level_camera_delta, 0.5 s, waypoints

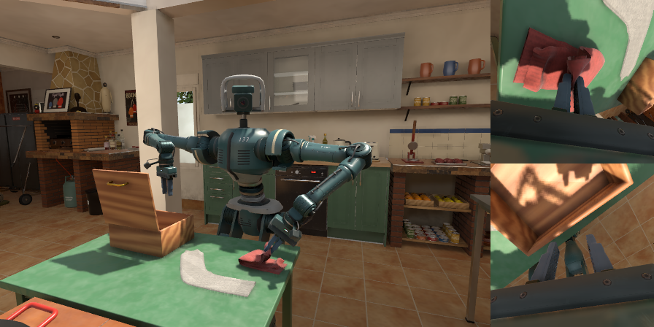R -366 296 1293, 0 100 0, -68 0 73, 43. L 80 436 966, -57 81 14, -79 -58 18, 7. Base. Camera 498, 0 13 99, 100 1 0

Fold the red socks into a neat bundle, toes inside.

R500500500 L519520491502492508499 B500500500
